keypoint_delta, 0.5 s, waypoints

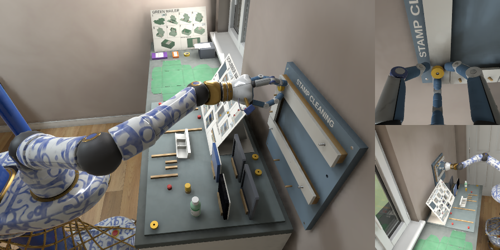R 259 405 603, 100 0 8, -5 83 55, 34, tips 0 -25 146, 22 12 146, -22 12 146. Base. Camera 801, -3 67 74, 100 4 0

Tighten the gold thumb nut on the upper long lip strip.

R500500501497487541504512457t500500501i500500500m500500500 B500500500
